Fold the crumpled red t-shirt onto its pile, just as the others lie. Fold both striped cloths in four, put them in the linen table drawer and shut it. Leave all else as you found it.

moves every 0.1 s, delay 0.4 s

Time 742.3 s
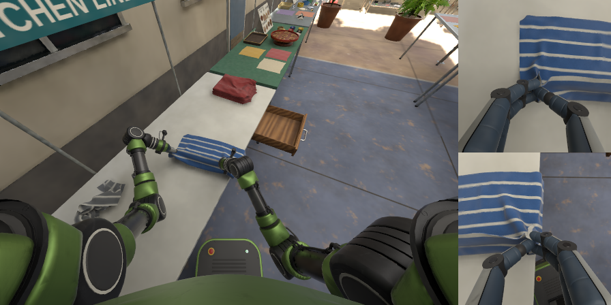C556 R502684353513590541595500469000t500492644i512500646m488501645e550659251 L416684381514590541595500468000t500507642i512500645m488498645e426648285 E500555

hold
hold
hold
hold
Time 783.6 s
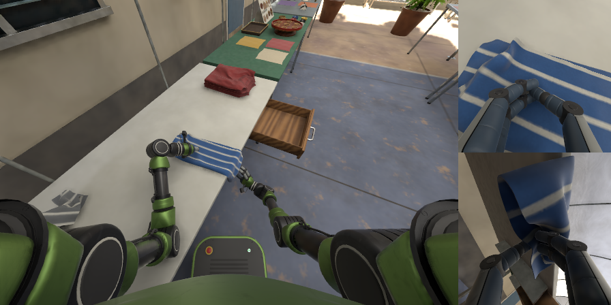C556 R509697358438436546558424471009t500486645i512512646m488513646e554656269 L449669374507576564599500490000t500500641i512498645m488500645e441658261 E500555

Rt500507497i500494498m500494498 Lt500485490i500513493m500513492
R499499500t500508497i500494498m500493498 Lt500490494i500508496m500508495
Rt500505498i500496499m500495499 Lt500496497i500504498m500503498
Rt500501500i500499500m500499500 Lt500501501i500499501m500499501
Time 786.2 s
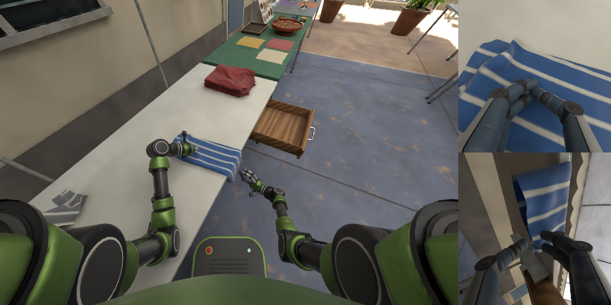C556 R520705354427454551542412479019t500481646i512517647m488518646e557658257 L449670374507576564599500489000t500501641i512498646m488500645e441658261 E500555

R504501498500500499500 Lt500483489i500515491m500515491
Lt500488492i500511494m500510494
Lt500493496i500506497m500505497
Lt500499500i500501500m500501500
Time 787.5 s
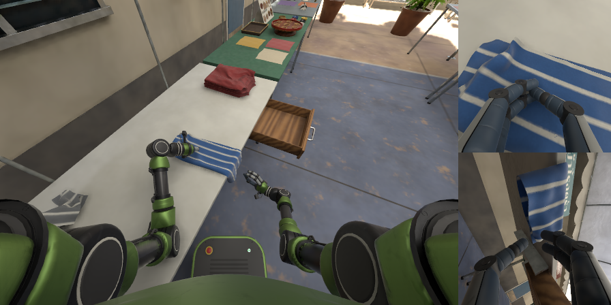C556 R526707352425458552538409481023t500479646i512519647m488520646e558659256 L449669374507576564599500490000t500500640i512498645m488500645e441658261 E500555

Lt500486491i500513493m500513492
Lt500491495i500508496m500508496
Lt500496498i500504498m500503498
Lt500502501i500499501m500499501
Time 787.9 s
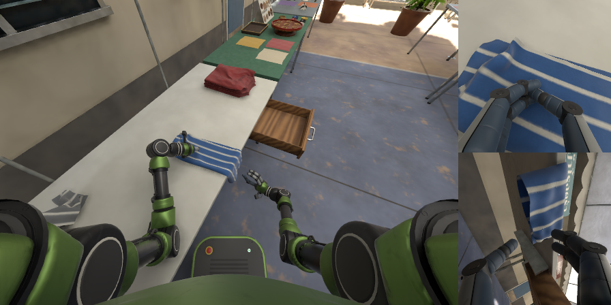C556 R526707352425458552538409481054t500464646i512535647m488535646e558659256 L449669374507576564599500490000t500497639i512501643m488503644e441658261 E500555

Lt500508503i500495502m500495502
Li500495502m500495502
Lt500501501i500501500m500502500
R498498499 Lt500489494i500511494m500512494
R495496498501500502500 Lt500480487i500519489m500520488
R489494497502499503500 Lt500479486i500519488m500520487
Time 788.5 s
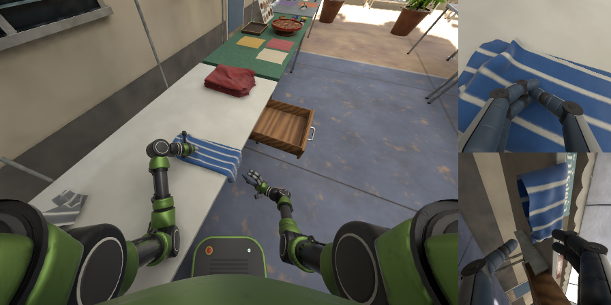C556 R526707352425458552538409481055t500463646i512535647m488535646e558659256 L449669374507576564599500490000t500500640i512498645m488500645e441658261 E500555

R483491496504498505500
R478489496505498507500 Lt500481487
R476488496505498508500 Li500517490m500516489
R475489499505498508500 Lt500486491i500513493m500512493
R476490503504498507500 Lt500491495i500508496m500508496
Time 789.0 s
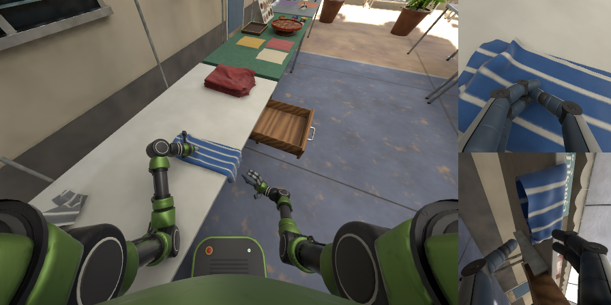C556 R525706352426457551539410480055t500463646i512535647m488535646e557659256 L449669374507576564599500490000t500497639i512500644m488502644e441658261 E500555

R478492506504498505500 Lt500497498i500503499m500503499
R480492507503499504500 Lt500503501i500499501m500499501
R484490506503499503500 Lt500508503i500495502m500494502
R489487504 Li500495502m500494502
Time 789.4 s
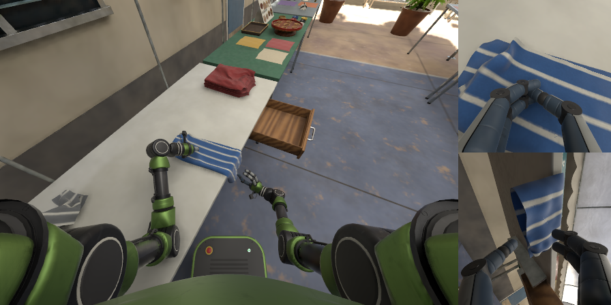C556 R518703351429448547547415477055t500463646i512535647m488535646e556659257 L449669374507576564599500490000t500497639i512501644m488503643e441658261 E500555

R494485502501499502500 Lt500501501i500500499m500501500
R497483500 Lt500490494i500510494m500512494
R499484500 Lt500480487i500519489m500520488
R500486499 Lt500480486i500519488m500520487
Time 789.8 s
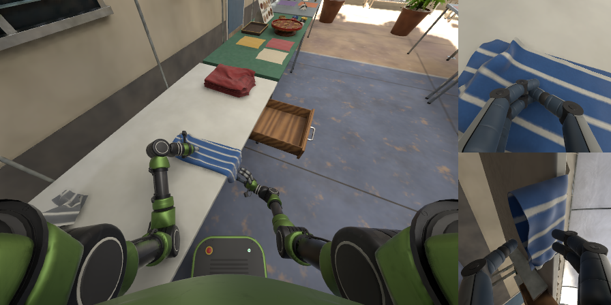C556 R511700353431443544551418474055t500463646i512535647m488535646e555658261 L449670374507576564599500490000t500500640i512498645m488500645e441658261 E500555

R500490499 Li500518489m500519488
R500494499
Lm500516489
Lt500486491i500513493m500512493
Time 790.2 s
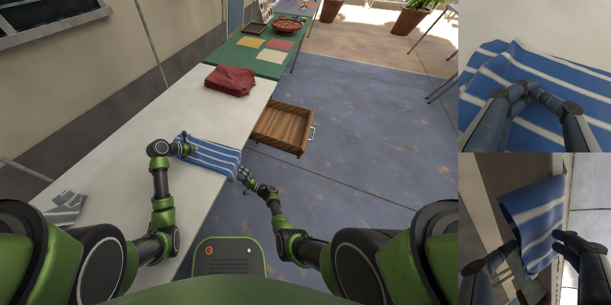C556 R510695353431441543553419474055t500463646i512535647m488535646e555658259 L449669374507576564599500490000t500498639i512500644m488502644e441658261 E500555

Lt500491495i500508496m500507496
Lt500497498i500503499m500503499
Lt500503501i500499501m500498501
Lt500508504i500494503m500494503
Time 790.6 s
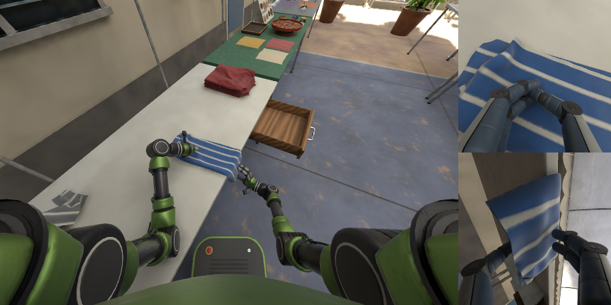C556 R510693354431441543553419474055t500463646i512535647m488535646e555659257 L449670374507576564599500490000t500497639i512501643m488503643e441658261 E500555

Lt500508503
Lt500506503i500496502m500497502
Lt500494497i500507496m500508496
Lt500483490i500516490m500517490
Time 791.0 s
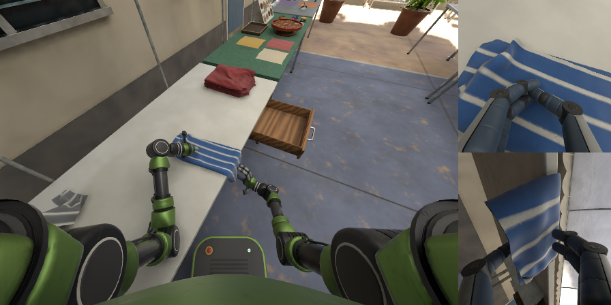C556 R510693353431441543553419474055t500463646i512535647m488535646e555659256 L449669374507576564599500490000t500499639i512499645m488501644e441658261 E500555

Rt500505500i500495500m500495500 Lt500479486i500520488m500520487
hold
Rt500505500i500495500m500495500 Lm500519488
Rt500506500i500495500m500495500 Lt500481488
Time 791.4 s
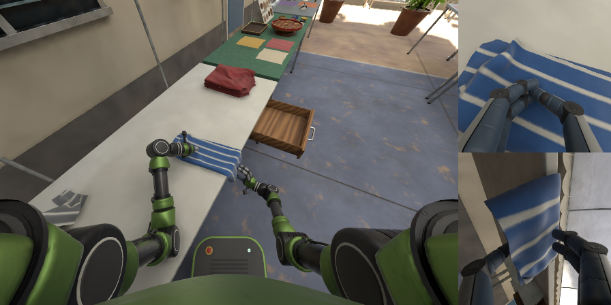C556 R510693353431441543553419474055t500463646i512535647m488535646e555659256 L449669374507576564599500490000t500499640i512499645m488501645e441658261 E500555

Rt500506500i500495500m500495500 Lt500483489i500516491m500515491
Rt500506500i500495500m500495500 Lt500488493i500511494m500510494
Rt500506500i500495500m500495500 Lt500494496i500507497m500506497
Rt500506500i500495500m500495500 Lt500499499i500502499m500501499
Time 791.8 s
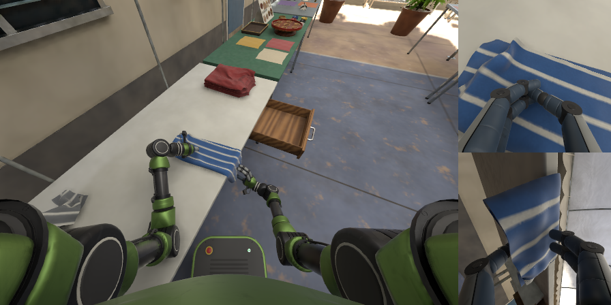C556 R510693354431441543553419474045t500468646i512530647m488531646e555659256 L449669374507576564599500490000t500497639i512501644m488503644e441658261 E500555

Rt500506500i500495500m500495500 Lt500505502i500497501m500497501
Rt500506500i500495500m500495500 Lt500508503i500495502m500494502
Rt500506500i500495500m500495500 Lm500495503
Rt500506500i500495500m500495500 Lt500507503i500496502
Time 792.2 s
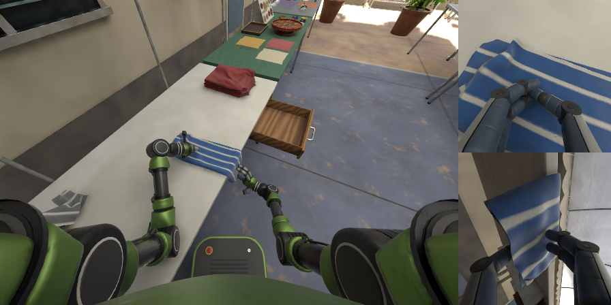C556 R510693354431441543553419474031t500476646i512524647m488525646e555659256 L449669374507576564599500490000t500498640i512500644m488502644e441658261 E500555

Rt500506500i500495500m500495500 Lt500503501i500499500m500501500
Rt500506500i500495500m500495500 Lt500491495i500510494m500511494
Rt500506500i500495500m500495500 Lt500481488i500518489m500519488
Rt500506500i500495500m500495500 Lt500480486i500519488m500520487
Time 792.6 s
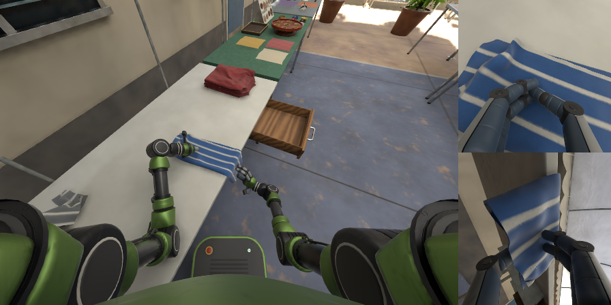C556 R510693354431441543553419474018t500483646i512519647m488519646e555659256 L449669374507576564599500490000t500500640i512498645m488499645e441658261 E500555

Rt500506500i500494500m500495500 Lt500481487i500518489m500519488
Rt500506500i500494500m500495500 Lt500482488
Rt500506500i500494500m500495500 Lt500482488
Rt500503499i500492499m500494499 Lt500486491i500514492m500513492
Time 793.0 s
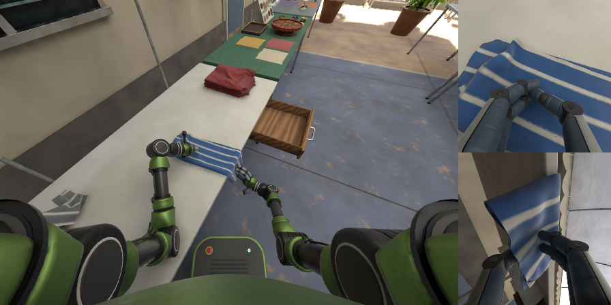C556 R510693354431441543553419474005t500491646i512513647m488513647e555659256 L449669374507576564599500490000t500497639i512500644m488502644e441658261 E500555

Ri500491498m500492499 Lt500491495i500509495m500508495
Ri500495498m500492499 Lt500496498i500504498m500504498
Rm500491499 Lt500502502i500500501m500499501
Rt500509496i500492497m500493497 Lt500508504i500495503m500495503
Rt500522488i500482491m500484491 Li500496502m500498502
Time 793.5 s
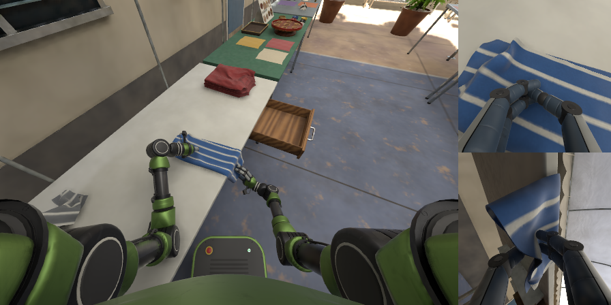C556 R510693354431441543553419474000t500494648i512510649m488511648e555659257 L449669374507576564599500490000t500497639i512500643m488503644e441658261 E500555

Rt500532479i500473485m500476485 Lt500497498i500505497m500506497
Rt500535475i500470482m500472483 Lt500486491i500515491m500516491
Rt500533477i500472484m500473484 Lt500479485i500520487m500521486
Lt500480486m500520487
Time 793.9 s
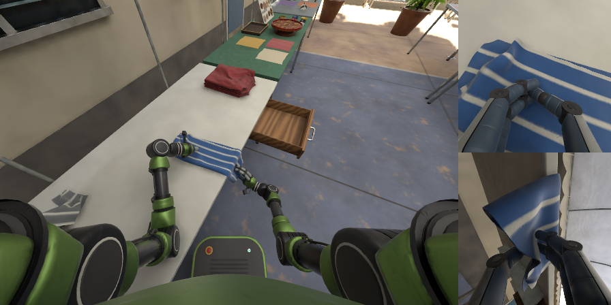C556 R510693354431441543553419474000t500492648i512509648m488507649e555659257 L449669374507576564599500489000t500499640i512498645m488500645e441658261 E500555

Lt500481488
Li500518490
hold
Lt500486491i500514493m500513492
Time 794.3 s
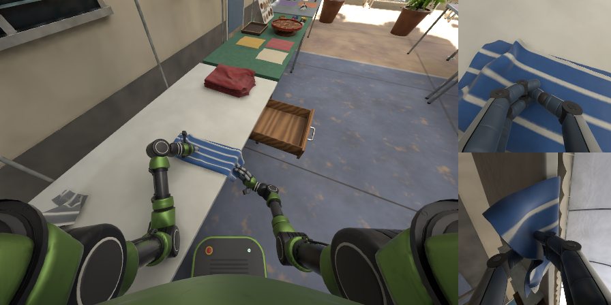C556 R510693354431441543553419474000t500495646i512506647m488506647e555659257 L449669374507576564599500490000t500497639i512500644m488502644e441658261 E500555

Lt500491494i500509495m500508495
Lt500497498i500505498m500504498
Lt500502501i500501500m500499500
Lt500508503i500495502m500495502
Lt500508503m500495502
Lt500503501i500499500m500501500
Lt500491496i500510495m500511495
Lt500482488i500518489m500519489
Lt500480486i500520488m500520487
R501499499 Lt500481487
R502499498 L500497499
R504498498500500499500 L500493499i500517490m500516490
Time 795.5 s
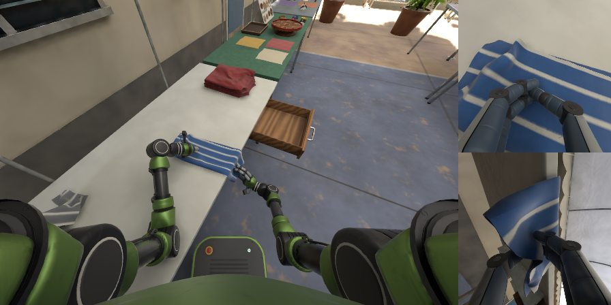C556 R510693354431441543553419474000t500495646i512506647m488506647e555659256 L449669374507576564599500490000t500498640i512499645m488501645e441658261 E500555

R506497497500500498500 L500488498t500486491i500513493m500512493
R508495495499501498500 L500483498t500492495i500509496m500507496
R510494494499501497500 L499479497t500497498i500504498m500503499
R512494493498500497500 L499476497t500503501i500499500m500498501
R512493494498500497500 L498475497t500508503i500495502m500494503
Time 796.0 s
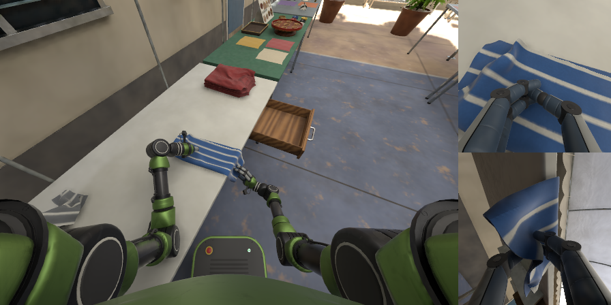C556 R510693353431441543553419474000t500495646i512506647m488506647e555659256 L449669374507576564599500490000t500496639i512501644m488503643e441658261 E500555

R512492494498500497500 L497476496t500508503i500495502
R511489494498500495500 L493477494501500500500i500495502m500495502
R511486494498499493500 L488480490502500500500t500507503m500495502
R510482494497499492500 L481482486504500500500i500495502m500494502
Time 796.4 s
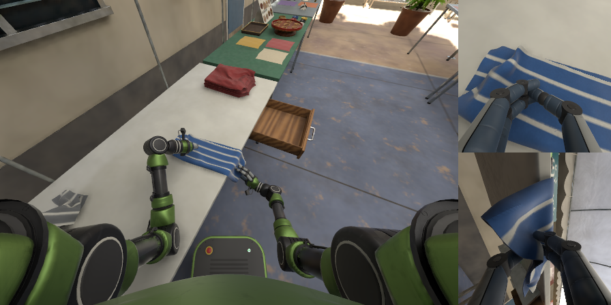C556 R513691352430444544550417475000t500495646i512506647m488506647e555659252 L449663374507576564599500489000t500498639i512499644m488502644e441658263 E500555

R509479495496499490500 L477484483505500500500t500508502
R508477495495499489500 L473486481506500499500
R508476496495499488500 L472487480506500499500i500495502m500494503
R508475496495499488500 L471488480506500499500
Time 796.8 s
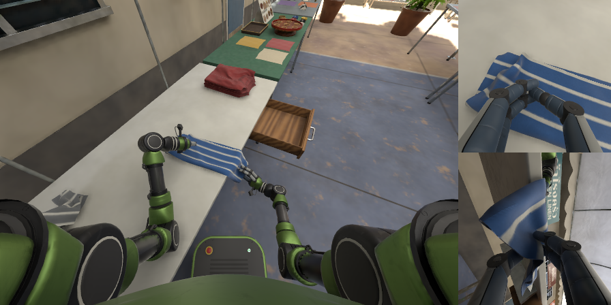C556 R517689350427449545546414477000t500495646i512506647m488506647e555660246 L447656372507576565599500489000t500500639i512498645m488500645e440657265 E500555

R508475496495499488500 L471488480506500500500t500507503m500493503
R508475496495499488500 L470488480506500500500t500504502i500499500
R506474497494499488500 L472488481506500500500t500491496i500509496m500507496
R504471498495499488500 L475490482505500499500t500479488i500518490m500518490
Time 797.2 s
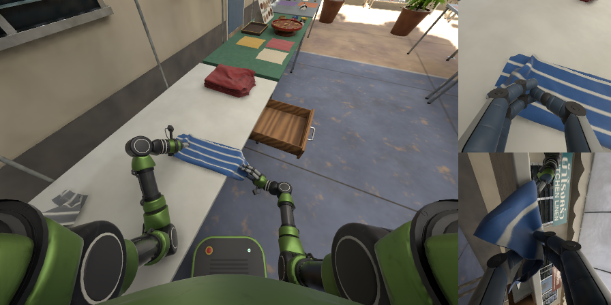C556 R519682349421460547536408482000t500495646i512506647m488506647e554660240 L439651367507572569599500489000t500502639i512495646m488501645e439658261 E500555

R500467500495499489500 L481492486504500500500t500507503i500499501m500498501
R496463501495498489500 L486494490t500510506
R493459503495498490500 L492496494502500500500t500510505
R490456505495498490500
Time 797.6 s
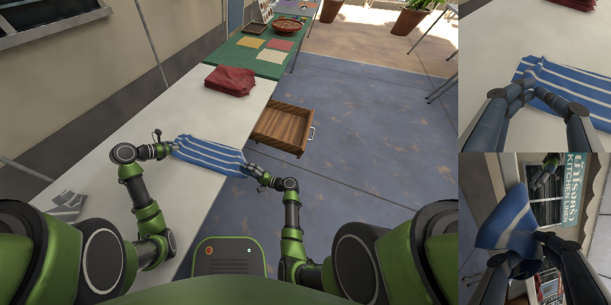C556 R521675348416474548523403488000t500495646i512505647m488506647e553659236 L430648361508567574599500489000t500506641i512495646m488496647e438658257 E500555

R488455505495498490500 Lt500501501i500500501
R487454505496497490500 Li500501500m500500499
R488455505496497490500 Lt500499501
R489458505496498491500 L500499499t500498500m500501499
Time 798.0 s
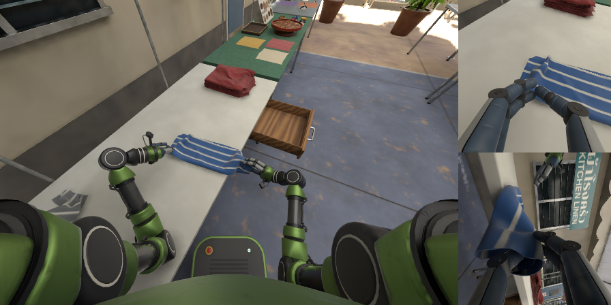C556 R521664348413487547511401494000t500495646i512505647m488506647e553659237 L425645358508564576599500489000t500510644i512495647m488495648e437659255 E500555

R491465505497498493500 Lt500497500
R493474503497499495500 Lt500497500
R495482502498499496500 Lt500496501m500501500
R497490500499499498500 Lt500498499i500504498m500503499
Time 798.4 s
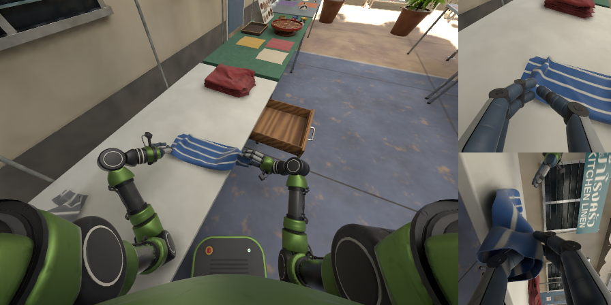C556 R517651350411500545500400500000t500495646i512505647m488506647e555660243 L424645357508564576599500489000t500511645i512495647m488495647e437659255 E500555

Lt500486492i500513493m500513494
Lt500475484i500521488m500521488
Lt500474483i500522487m500522487
Lt500482489i500515492m500515492
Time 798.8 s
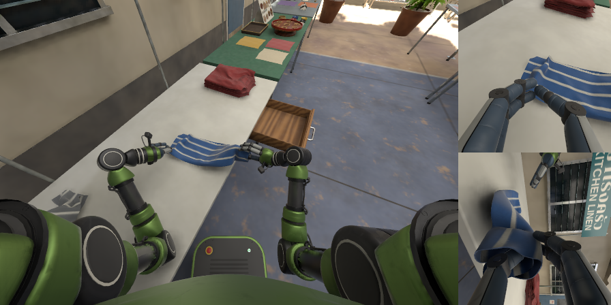C556 R514642352411508544493400503000t500495646i512505647m488506647e555659251 L424645357508564576599500489000t500508645i512495647m488495647e437659255 E500555

Lt500491494i500509495m500509495
Lt500497498i500504498m500504498
Lt500502500i500499500m500499500
R500498499 L500498499t500505502i500497502m500497502
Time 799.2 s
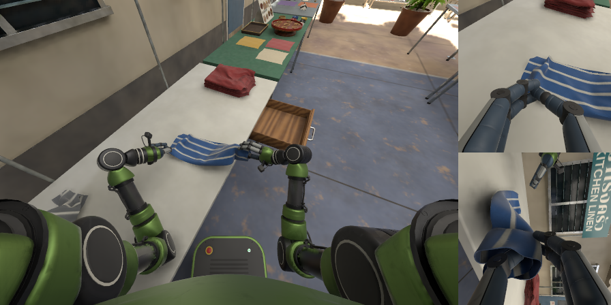C556 R514640352410508544492400504000t500495646i512505647m488506647e555659252 L424645357508564576599500489000t500501641i512501644m488500644e437659255 E500555

R500496499e500497501 L500496499i500497501m500497501e500497501
R500492499e500493501 L500492499e500493501
R501487499e500487500 L500487499t500503501e500487500
R501482499e500482500 L500482499e500482500
R501477499e500477500 L500477499e500477500
R500473499e500474501 L501472499e500474501
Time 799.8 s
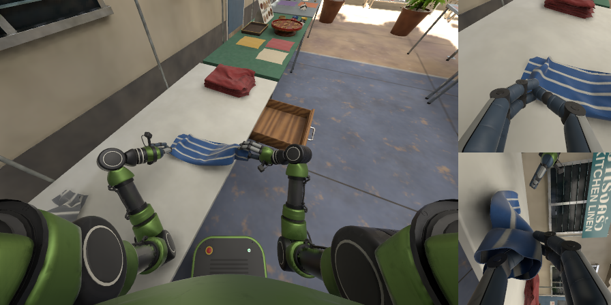C556 R514640352410508544493400503000t500495646i512505647m488506647e555659252 L424645357508564576599500489000t500505643i512498646m488498646e437659255 E500555

R500468499e500472502 L501468499e499472502
R500465499e500471504 L501465499e498471504
R500466499e500471503 L500466499e498471503
R500468499e500471502 L500468499e499471502
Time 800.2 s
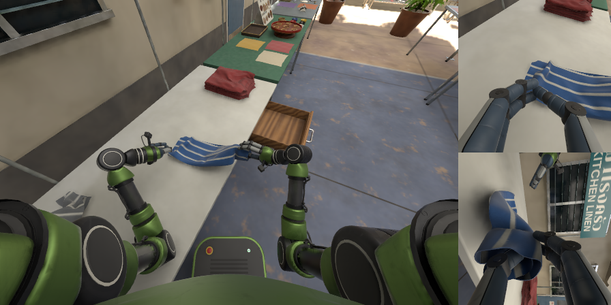C556 R514640352410508544493400503000t500495646i512505647m488506647e555660252 L424645357508564576599500489000t500506643i512497646m488497646e437660255 E500555

R500470499e500471501 L500470499e500471501
R501471499e500471501 L500471499t500492496i500507497m500507497e500471500
R501471499e500471501 L500471499t500481489i500516492m500516492e500471500
R501470499e500471501 L500470499t500478486i500518490m500519490e500471501
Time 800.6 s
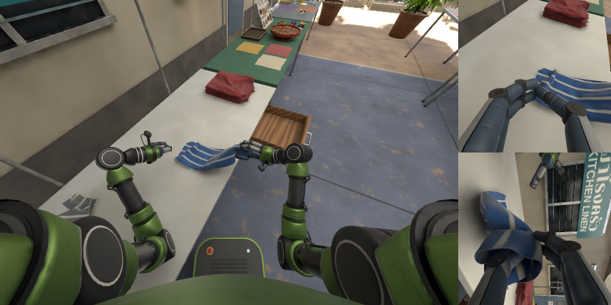C556 R514639352410508544492400503000t500495646i512505647m488506647e555660253 L424643357508564576599500489000t500507643i512497646m488496646e437660256 E500555

R500471499e500471500 L500471499t500486492i500512494m500512494e500471500
R500470499e500471501 L500470499t500494497i500506497m500506497e500471501
R500471499e500471500 L501471499t500500501i500501500m500501500e500471500
R500470499e500471501 L501470498t500506503i500496502m500496502e500471501
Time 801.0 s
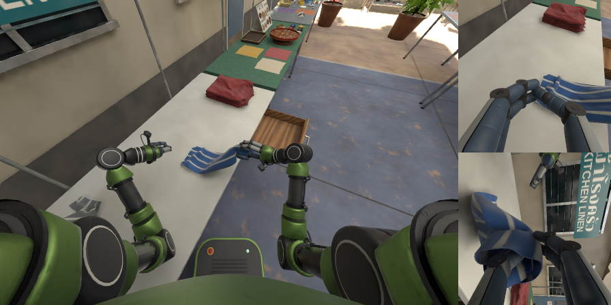C556 R514639352410508544492400503000t500495646i512505647m488506647e555660253 L424643357508564576599500489000t500503641i512499645m488499645e437660256 E500555

R500470499e500471501 L501471499e500471501
R500471499e500471500 L500471499e500471500
R501470499e500471501 L500470499e500471501
R501471499e500471500 L500470499i500499500e500471501
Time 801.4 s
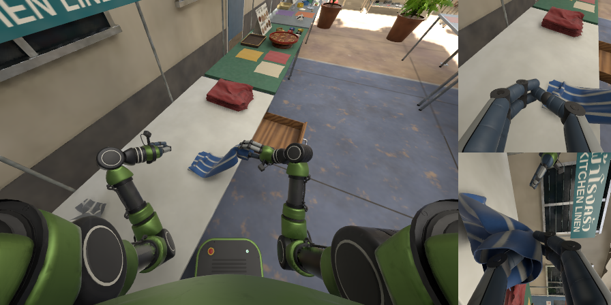C556 R514639352410508544493400503000t500495646i512505647m488506647e555660253 L424643357508564576599500489000t500503642i512499645m488499645e437660256 E500555

R501471499e500471500 L500471499t500501500e500471500
R500471499e500471500 L500471499t500491495i500508496m500508496e500471500
R500471499e500471500 L500472499t500479487i500517490m500517490e500471500
R500471498e500471501 L501471498t500474482i500522486m500522486e500471501
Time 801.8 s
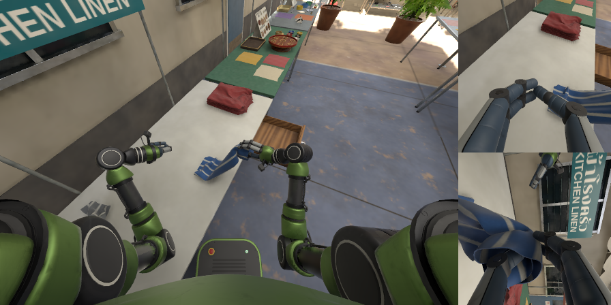C556 R514639352410508544493400503000t500495646i512505647m488506647e555660253 L424643357508564576599500489000t500507643i512496647m488496647e437660256 E500555

R500472498e500472500 L501471498t500480487i500518489m500518489e500472500
R500471499e500472501 L501471499t500489493i500511494m500511494e500472501
R501471499e500472501 L500471499t500495497i500506497m500506497e500472501
R501471499e500472501 L500471499t500500501i500501500m500501500e499472501
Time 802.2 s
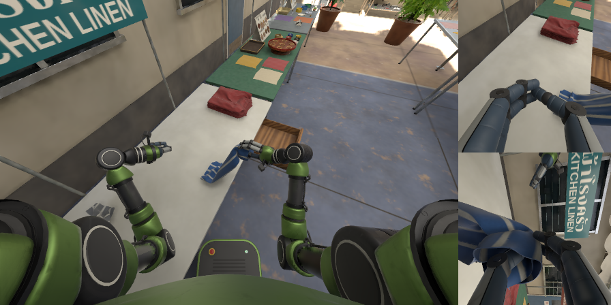C556 R514639352410508544493400503000t500495646i512505647m488506647e555660253 L424644357508564576599500489000t500502640i512500644m488500644e437660256 E500555

R501472499e500472501 L500471499t500506503i500496502m500496502e500472501
R500471499e500472501 L500471499t500507503i500495502m500495502e500472501
R500471499e500472501 L500471499t500507503i500496502m500496502e500472501
R500471499e500472500 L500472499e500472500
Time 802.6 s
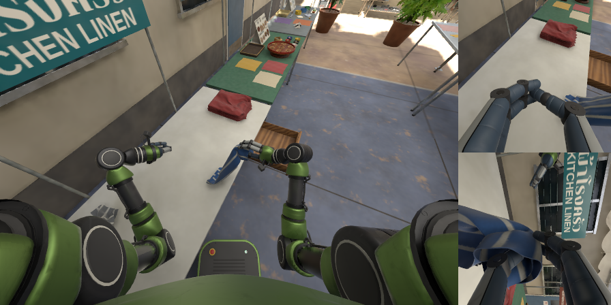C556 R514639352410508544492400503000t500495646i512505647m488506647e555660253 L424643357508564576599500489000t500501639i512500644m488501644e437660256 E500555

R500472499e500472500 L501472498e500472500
R500472498e500472500 L501472498t500497499i500503499m500503499e500472500
R500473498e500472500 L501472498t500484492i500513493m500513493e500472500
R501475498e500472499 L500474499t500474484i500522487m500521487e501472499
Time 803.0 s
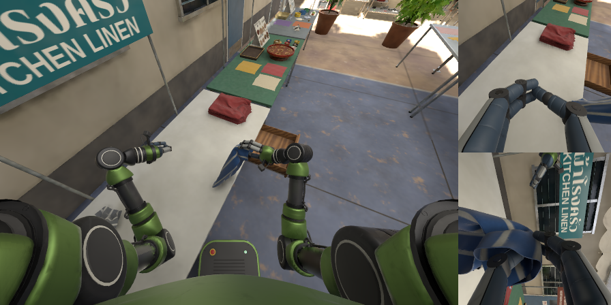C556 R514639352410508544493400503000t500495646i512505647m488506647e555660253 L424643357508564576599500489000t500506642i512496646m488496646e437660256 E500555

R501478499e500472498 L500478499t500477485m500520488e502473498
R501483499e500478498 L500483499t500486491i500513492m500513492e501478498
R500488499e500485499 L500488499t500493496i500508496m500508496e501485499
Lt500499499i500503499m500503499
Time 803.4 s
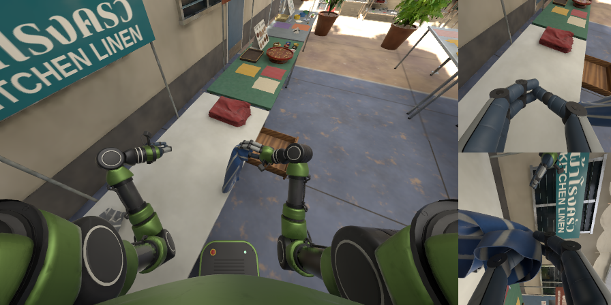C556 R514639352410508544493400503000t500495646i512505647m488506647e555660253 L424644357508564576599500489000t500503641i512499645m488499645e437660256 E500555

Lt500504502i500498501m500498501
Lt500507503i500495502m500495502
Lm500496502
hold
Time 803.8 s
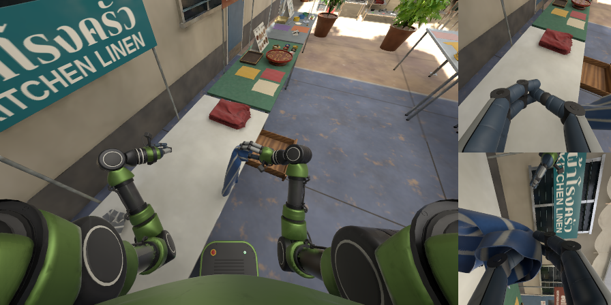C556 R514641352410508544493400504000t500495646i512505647m488506647e555659252 L424645357508564576599500489000t500501640i512500644m488500644e437659255 E500555

Lt500504502i500498501
Lt500496499i500504499m500504498
Lt500484492i500514493m500514493
Lt500474484i500522487m500522487
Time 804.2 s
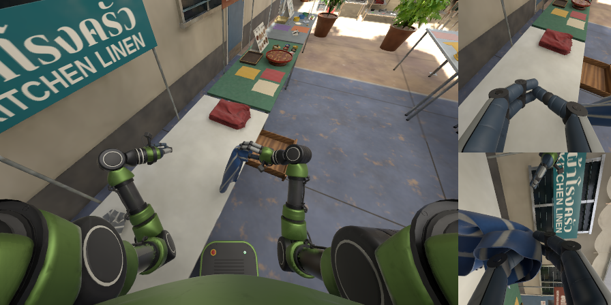C556 R514641352410508544493400504000t500495646i512505647m488506647e555659252 L424645357508564576599500489000t500506642i512496646m488496646e437659255 E500555

Lt500479486i500518489m500518489
Lt500488493i500511494m500511494
Lt500495497i500506497m500506497
Lt500501501i500501500m500501500
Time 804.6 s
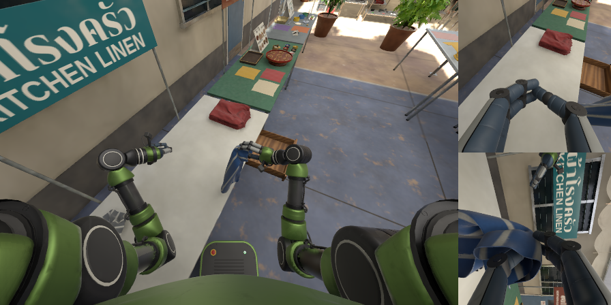C556 R514640352410508544493400503000t500495646i512505647m488506647e555659252 L424645357508564576599500489000t500503641i512499645m488499645e437659255 E500555

Lt500506503i500496502m500496502
Lt500507503i500496502m500495502 B503498500
B509494499
Li500497501 B516489498
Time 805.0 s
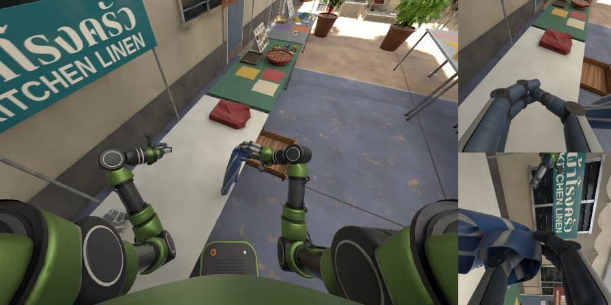C556 R514640352410508544493400503000t500495646i512505647m488506647e555659252 L424645357508564576599500489000t500501640i512500644m488500644e437659255 E500555

R503500502 B523484498
Lt500491496i500508496m500508496 B530480498
Lt500479488i500518490m500518490 B536476497
Lt500474483i500522487m500522487 B541472496
